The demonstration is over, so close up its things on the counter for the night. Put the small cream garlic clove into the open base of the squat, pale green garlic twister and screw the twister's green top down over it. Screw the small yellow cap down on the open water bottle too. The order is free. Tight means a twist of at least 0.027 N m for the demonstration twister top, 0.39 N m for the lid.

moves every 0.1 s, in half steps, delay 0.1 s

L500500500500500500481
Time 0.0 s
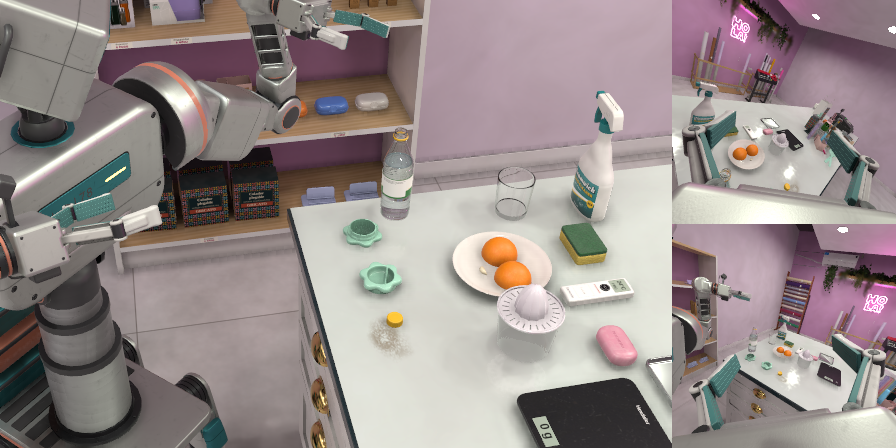C539 R434690493579507561558459430144e376763421 L518694629582507443446474420144e471771689

L512516492508502503500
L532538481519504507460
L557570465534508512461
L577594452546512516460
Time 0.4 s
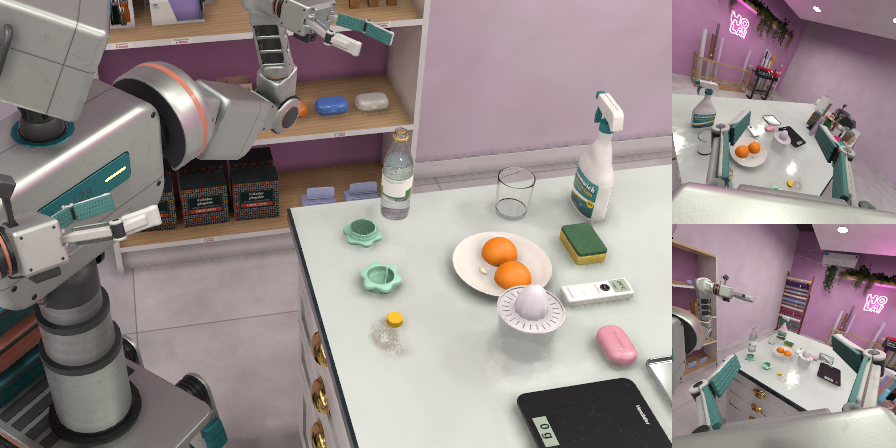C539 R434690493579507561558458430144e376763421 L522699627580514442445479419095e470770690

L589612444554518519472
L593620441557522520464
L596622439557526522500
L596624439557528522479
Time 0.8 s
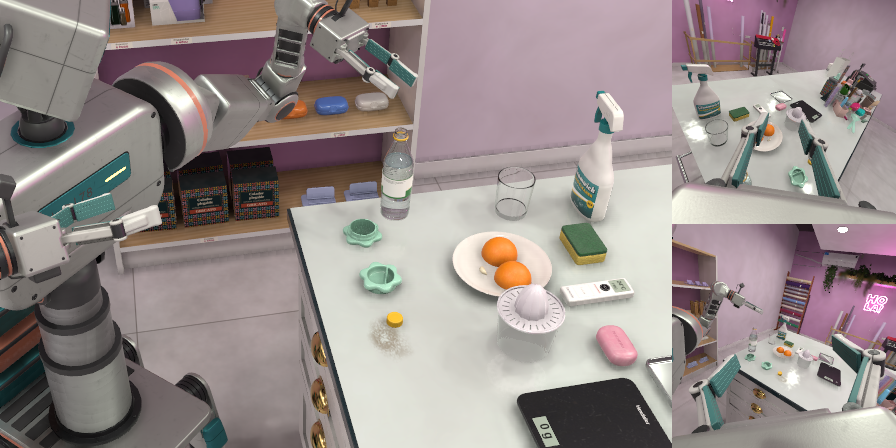C539 R434690493579507561558459430144e376763421 L537717617571540442437498422046e469762694

L596624439553532521500
L594624439551534521494
L594622439549538523500
L595622441547540522500
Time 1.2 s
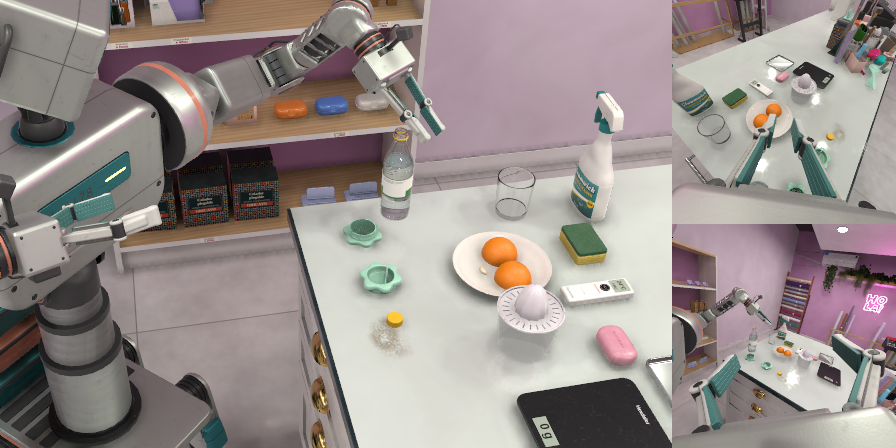C539 R434690493579507561558458430144e376763421 L552737607553565446423510436027e474744696

L595620443543542524500
L594618447539542523500e569294416
L592614449534542524500e586328379
L591612444530542523500e601382349
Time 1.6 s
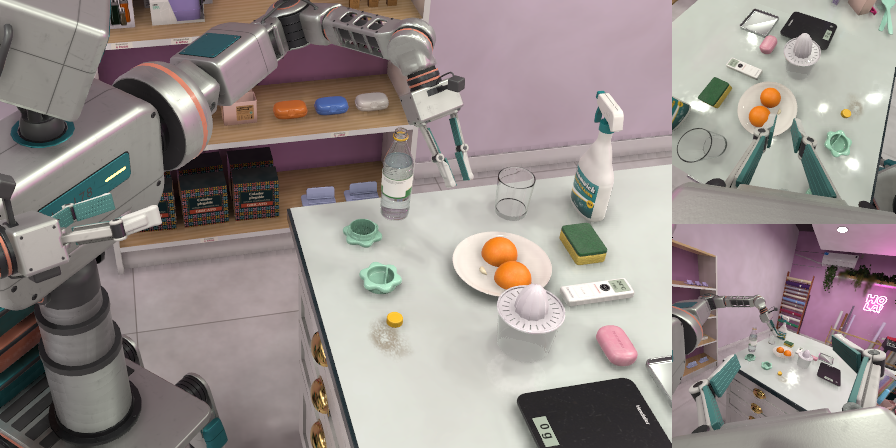C539 R433690493579507561558458430144e376763421 L567756599531583453409510459027e484711686

L581614443525538520500
L559614449516530515500
L537606462509520508500
L520584477
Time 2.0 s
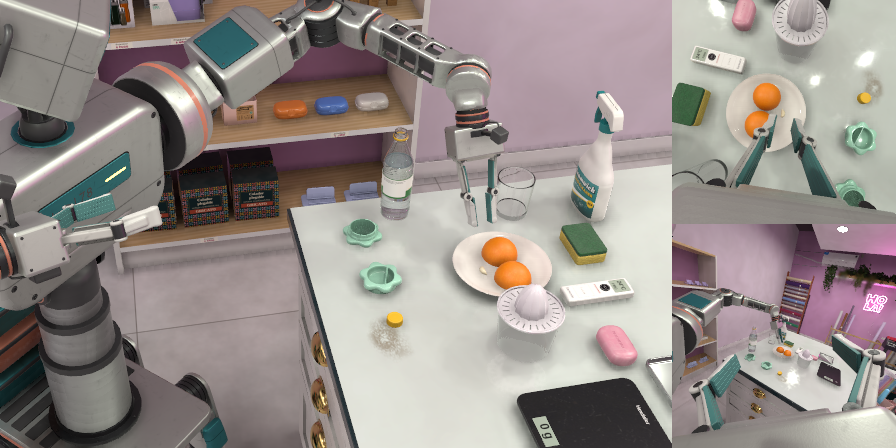C539 R434690493579507561558459430144e376763421 L577774591513591460403504477027e499704664

L510558488500504500500
L503532492
hold
L500506500
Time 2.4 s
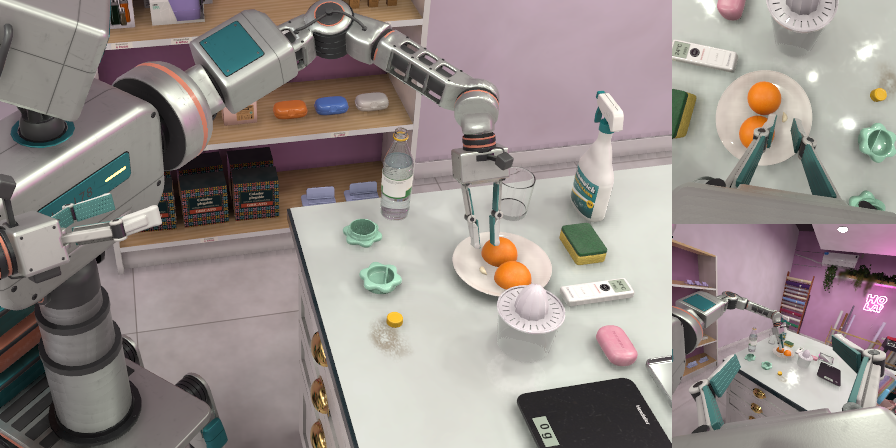C539 R434690493579507561558459430144e376763421 L579781589512591460402504479027e501706661

hold
hold
hold
L502524490500500500492
L501548480
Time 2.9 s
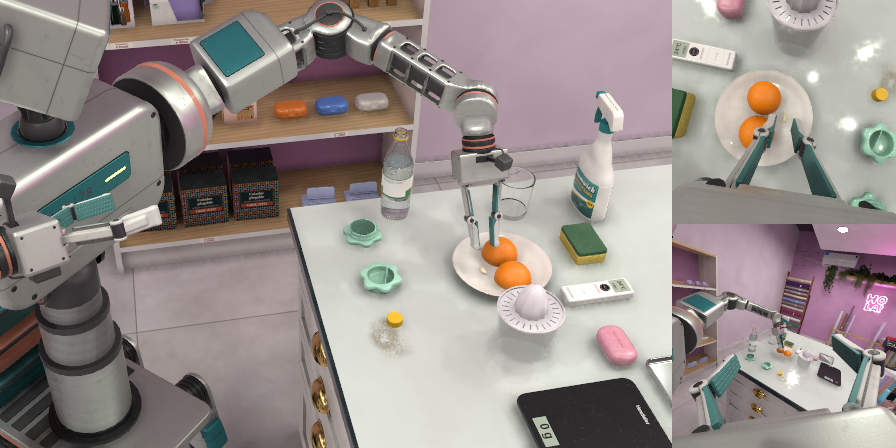C539 R434690493579507561558459430144e376763421 L579782590512591459402504479027e501707661

L502562478
L501560480
L502550488
L501540494e509506485
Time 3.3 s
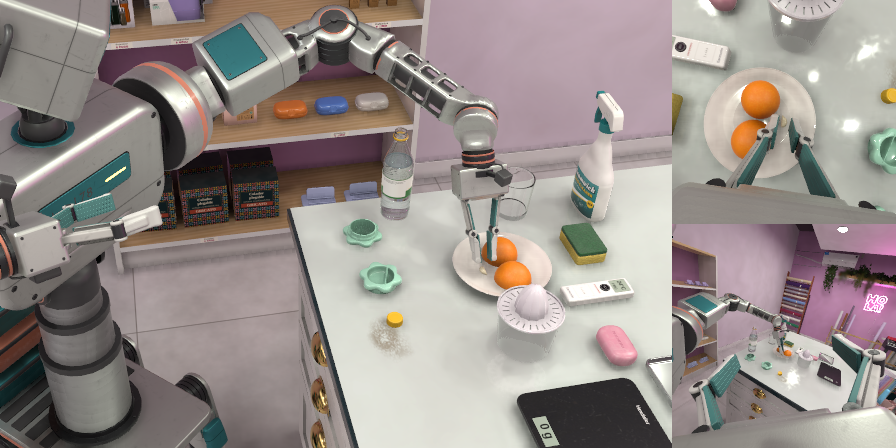C539 R434690493579507561558459430144e376763421 L579791586512591460402504479019e504710658

L501528496
hold
hold
L500504500500500500490
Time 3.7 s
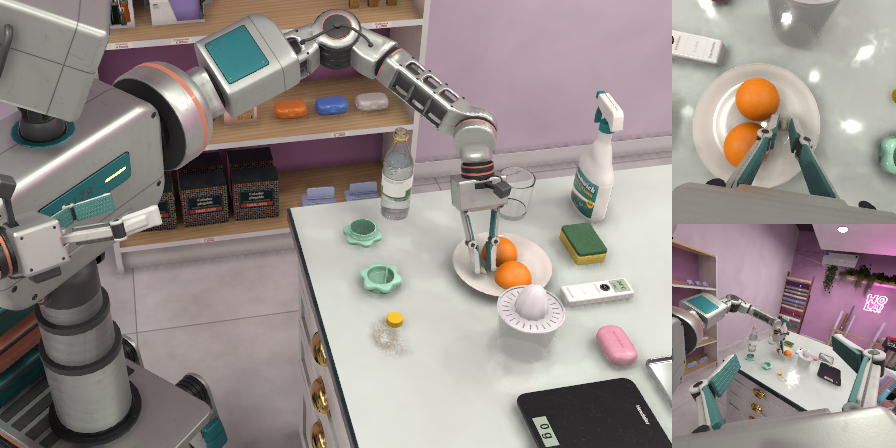C539 R433690493579507561558458430144e376763421 L579795586512591459402504479019e504710657

hold
hold
L500504500
hold
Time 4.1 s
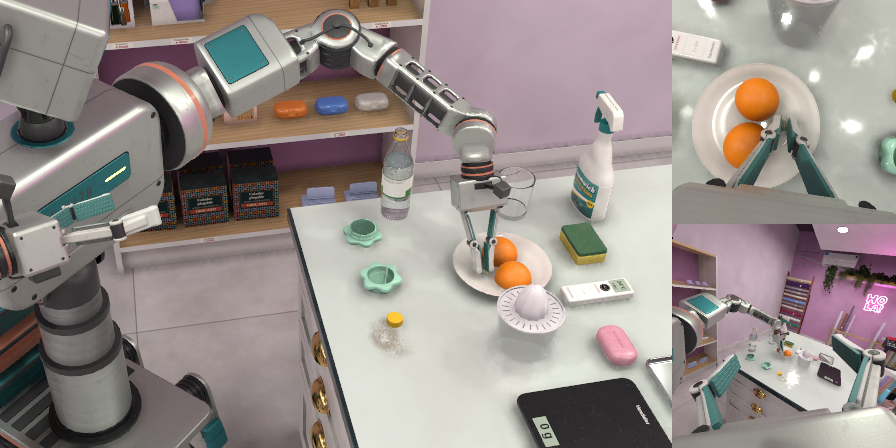C539 R433690493579507561558459430144e376763421 L579795586512591459402504479011e504710657

hold
L500472500
L494442499
L471414493502494500500
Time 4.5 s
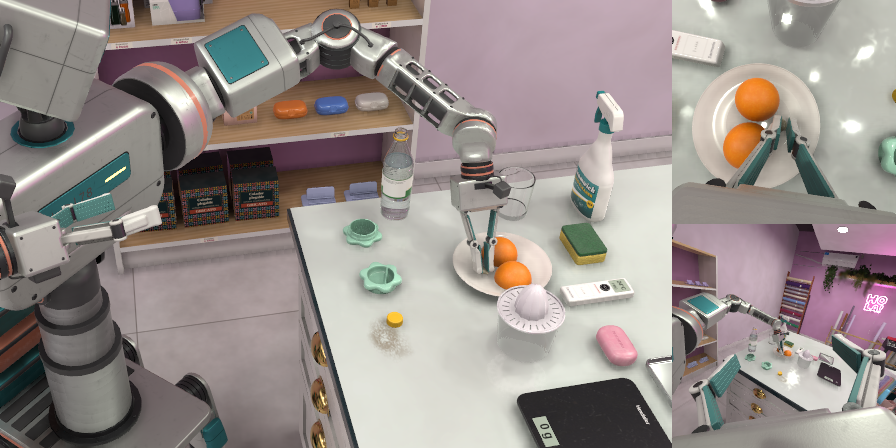C539 R434690493579507561558459430144e376763421 L579794586512591459402504479011e504708657

L437412487502486502500
L400436481502478502500
L374466478501472504500e449458562
L357488480501470504500e446468566
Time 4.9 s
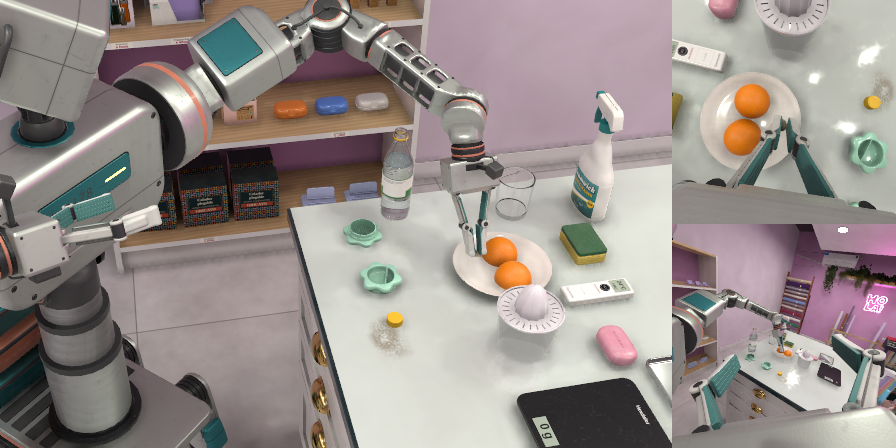C539 R434690493579507561558459430144e376763421 L569781584515591461404504472011e497700665

L352496489501466504500e447476562
L354498512501464504500e442484569
L362500535501462504500e438504579
L387500554499468504500e439532587
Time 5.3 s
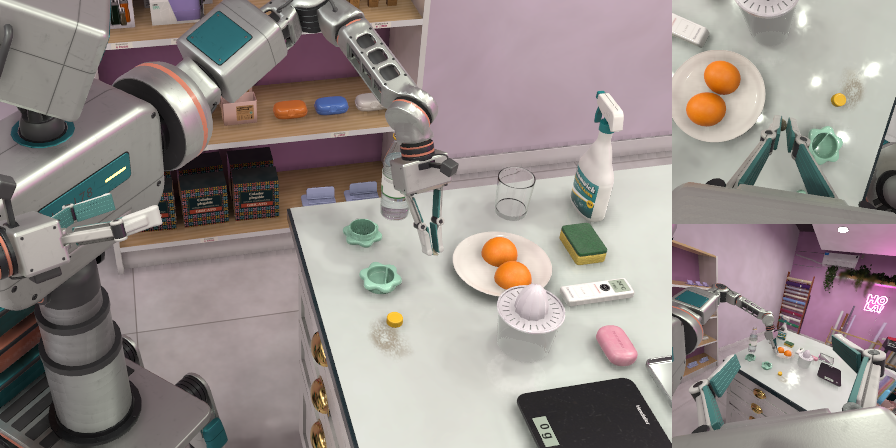C539 R434690493579507561558459430144e376763421 L546780583521591465411503454011e487697676

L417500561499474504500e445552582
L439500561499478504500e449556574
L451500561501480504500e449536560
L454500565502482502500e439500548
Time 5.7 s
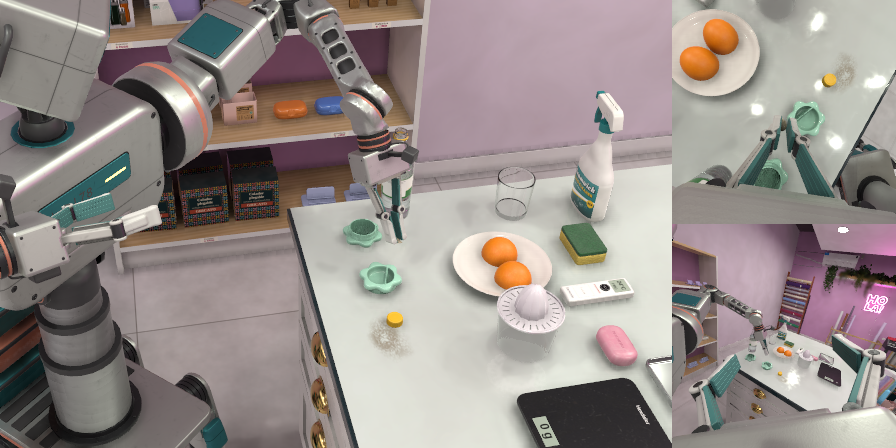C539 R434690493579507561558459430144e376763421 L532779592525591467419501441011e478705689

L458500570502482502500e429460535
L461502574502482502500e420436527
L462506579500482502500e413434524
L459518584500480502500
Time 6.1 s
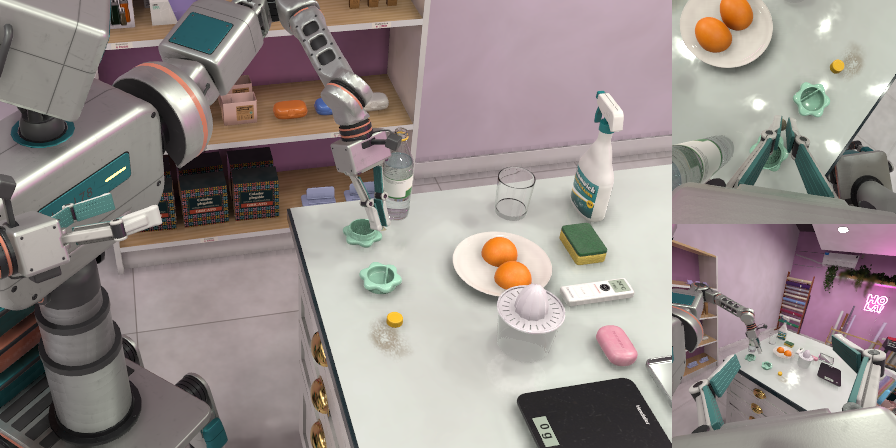C539 R434690493579507561558459430144e376763421 L525779603528591470425501434008e466698695

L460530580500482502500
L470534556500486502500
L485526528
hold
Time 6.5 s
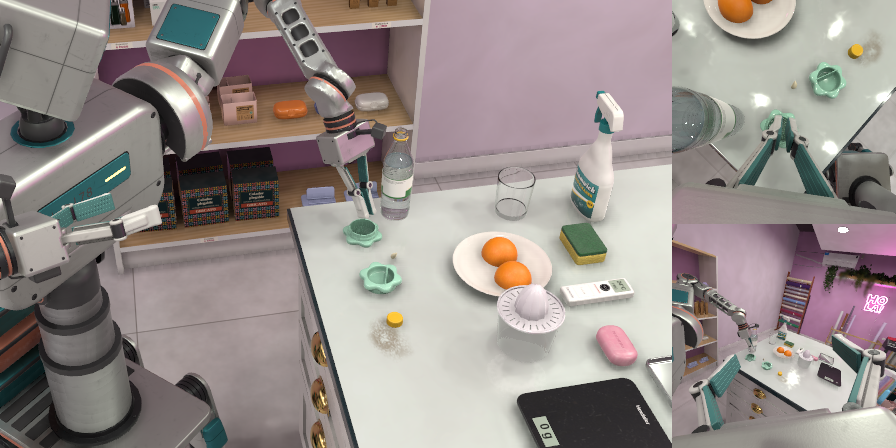C539 R433690493579507561558459430144e376763421 L520784614530591472431500427008e456693697

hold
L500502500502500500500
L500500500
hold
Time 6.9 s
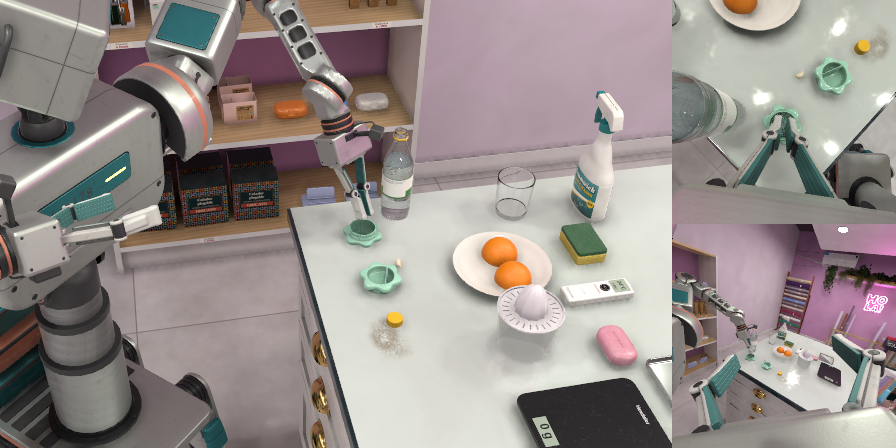C539 R433690493579507561558458430144e376763421 L519785615530591472432500427008e456693697

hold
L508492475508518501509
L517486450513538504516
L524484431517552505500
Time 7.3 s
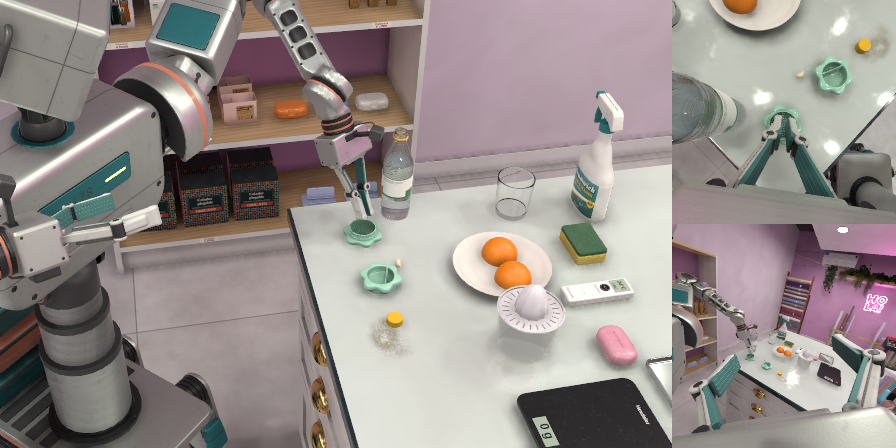C539 R433690494579507561558458430144e376763421 L520784613529592473429502430008e460694696

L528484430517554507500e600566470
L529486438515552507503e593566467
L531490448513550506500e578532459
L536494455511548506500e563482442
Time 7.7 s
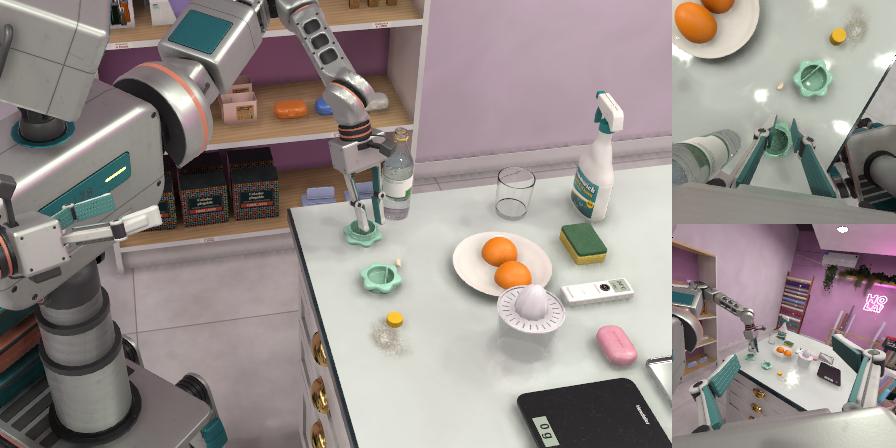C539 R433690493579507561558458430144e376763421 L524782603517595476411504454027e476703690

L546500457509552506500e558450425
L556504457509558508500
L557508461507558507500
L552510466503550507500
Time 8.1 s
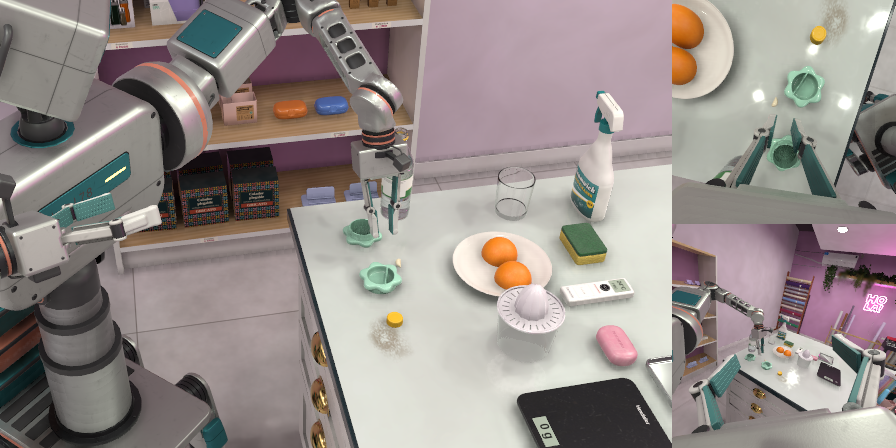C539 R433690493579507561558458430144e376763421 L532782596506598479402503482027e485695677

L536508478501536504500
L520504487
L509502495500510500500
L504500499
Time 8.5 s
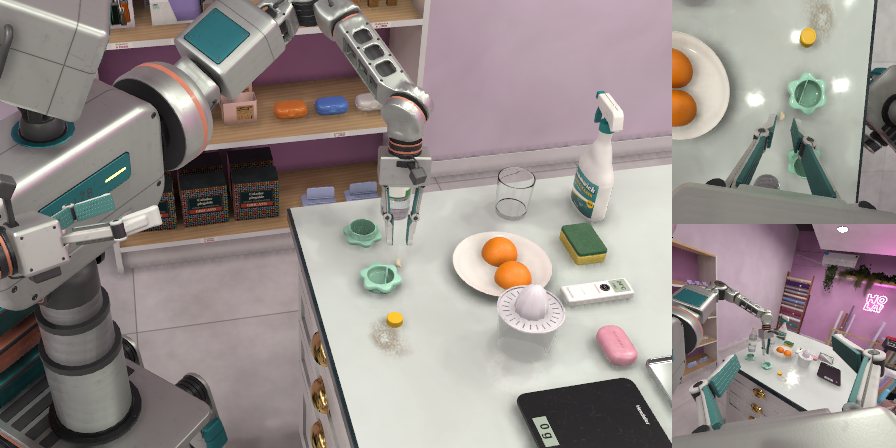C539 R434690493579507561558458430144e376763421 L537783592499598480400500501027e490694670

hold
hold
hold
L498528498
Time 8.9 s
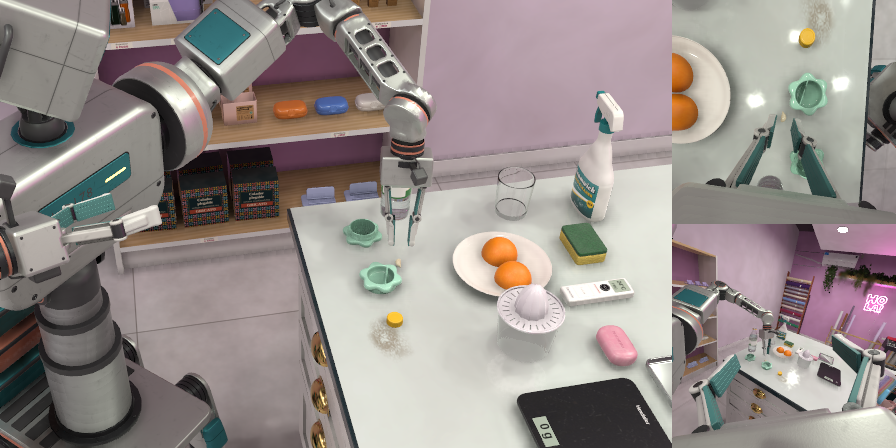C539 R434690493579507561558459430144e376763421 L538783592499598479400500502027e490694670

L499552494
L499566494
L501562494
L500550498
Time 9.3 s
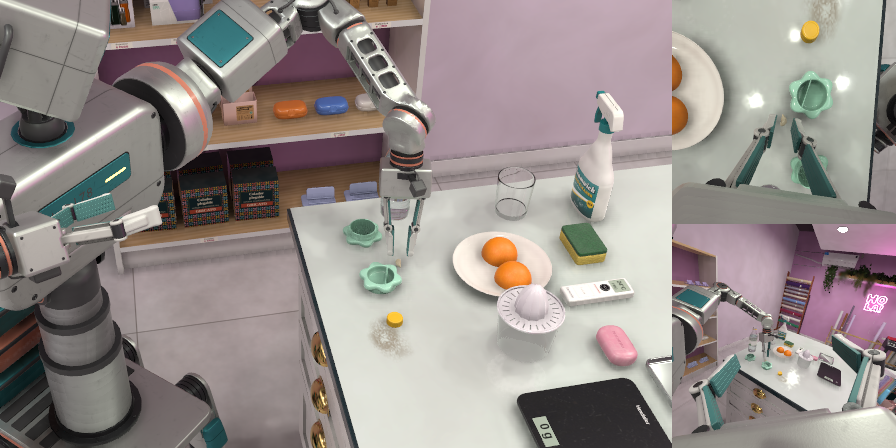C539 R434690493579507561558459430144e376763421 L538791591499598480400500502027e492696669

L498542500
L500528500
hold
hold
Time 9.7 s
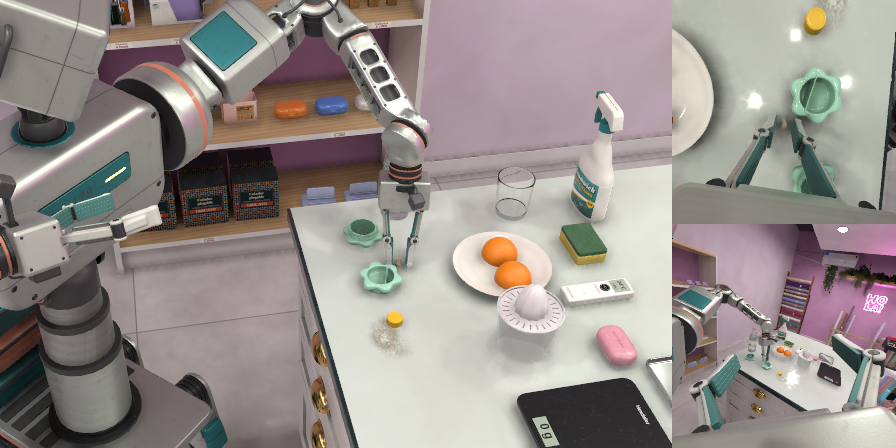C539 R434690493579507561558458430144e376763421 L538796591499598480400500502027e494698668

L500504500500500500482
hold
hold
hold
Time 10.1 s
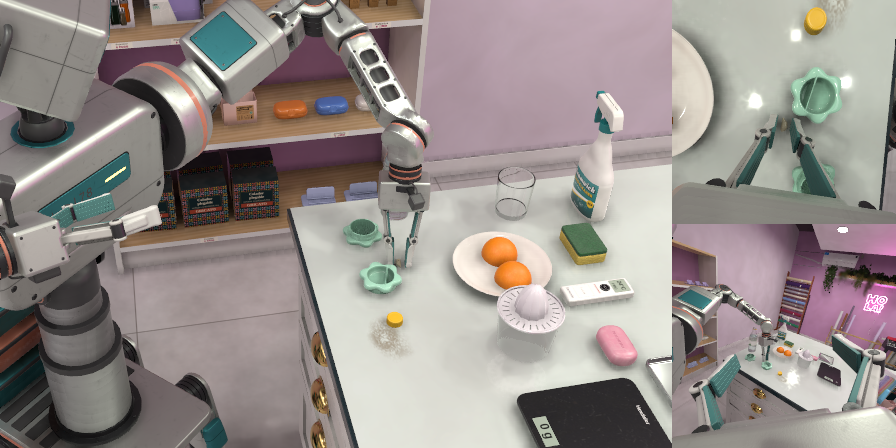C539 R434690493579507561558459430144e376763421 L538797591500598480400500502011e494698668

hold
hold
L500502500500500500497
hold
hold
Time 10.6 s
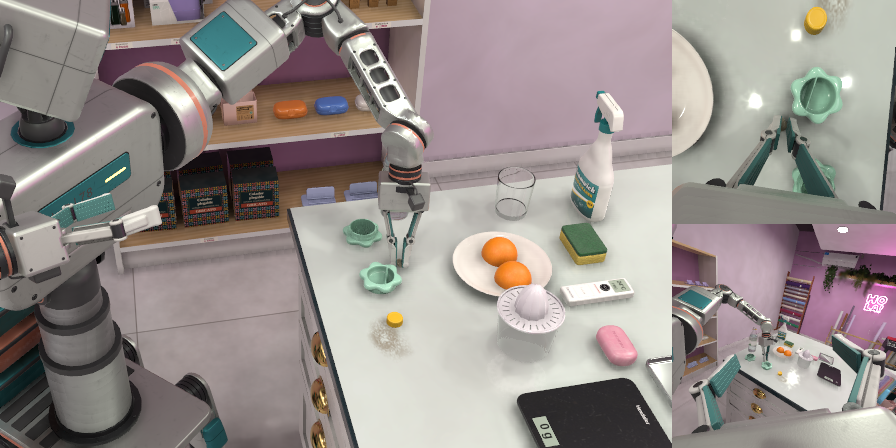C539 R433690493579507561558459430144e376763421 L538797591500598480400500502011e494698668

L500470502
L497440504500494500500
L489426514500480500500
L477434529502460500500
L466460543504444501500e454492553
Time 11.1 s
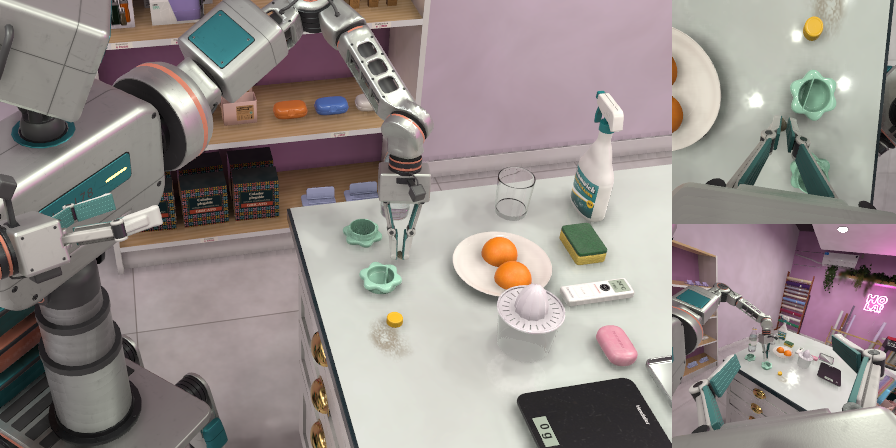C539 R434690493579507561558459430144e376763421 L537789592501598479400500496011e490695671

L461478550504432501500
L456492553502426500500
L456496555502424500500
L456498555500424500500
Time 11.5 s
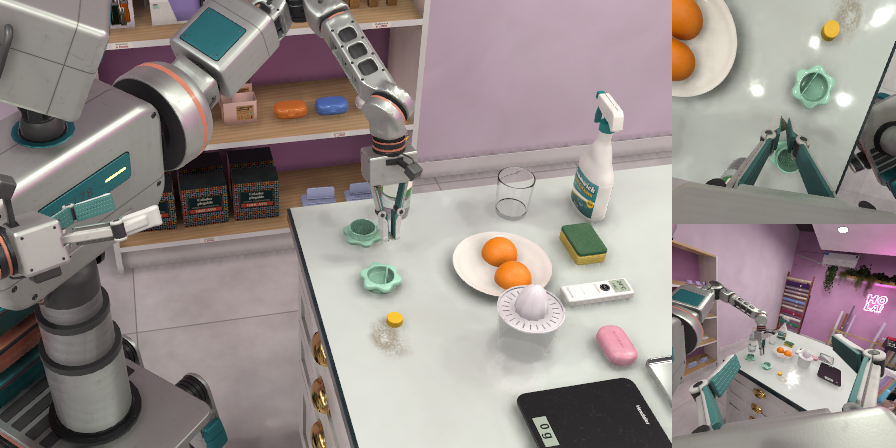C539 R434690493579507561558459430144e376763421 L531785600508598482408501461011e481696681

L456498555498424500500
L456500555496424497500
L459504552496428497500
L467514541498444498500
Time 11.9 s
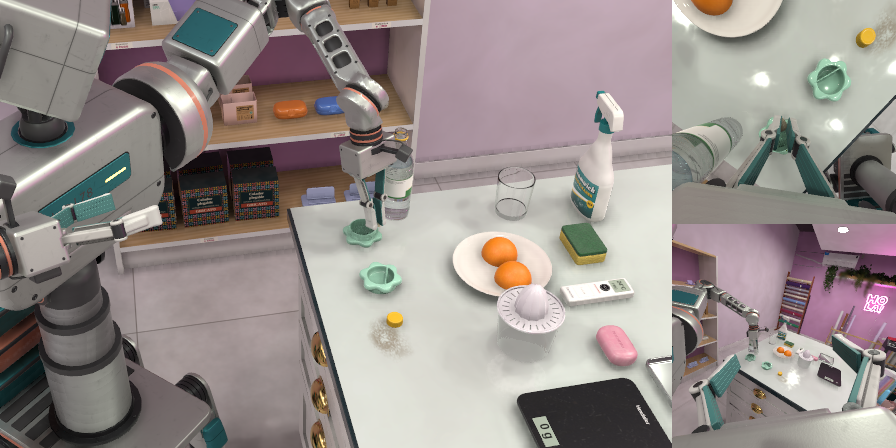C539 R434690493579507561558459430144e376763421 L524784609516598485432500427011e472697690

L479520529500462500500
L489520516500480500500
L495514507500490500500
hold
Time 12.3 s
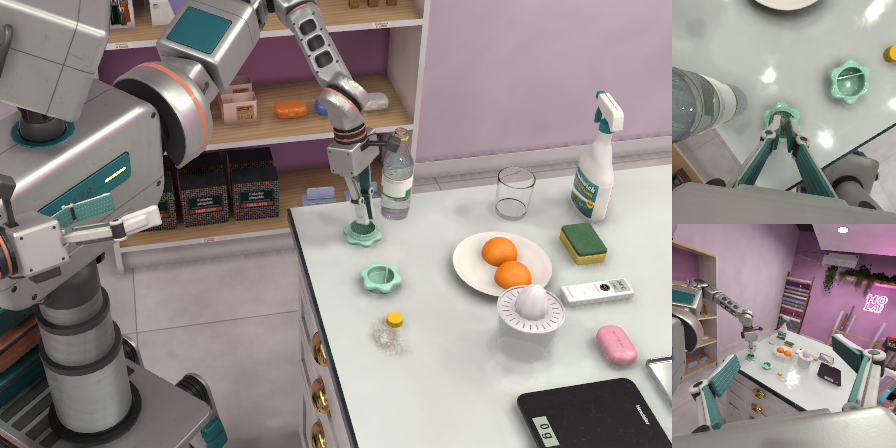C539 R434690493579507561558459430144e376763421 L520787614519597488449500414011e469697692

hold
hold
hold
L502516500
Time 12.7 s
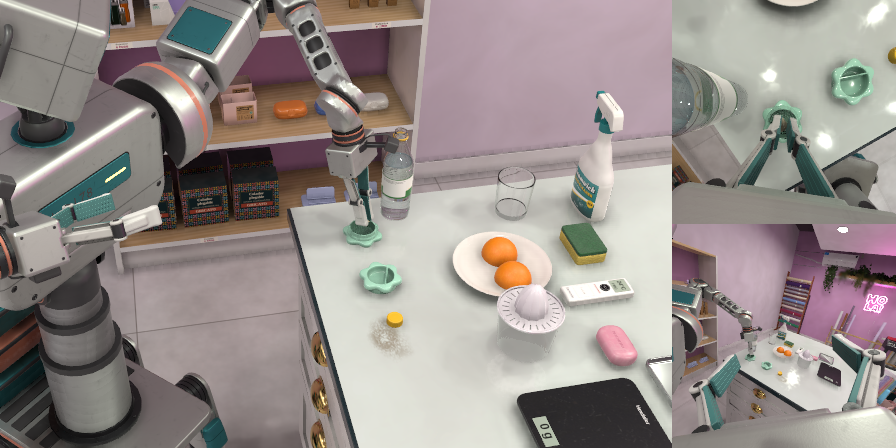C539 R434690493579507561558459430144e376763421 L520788614520597489450500413011e469697692

L502530500
L502540500
L500536500500500500503
L500524500
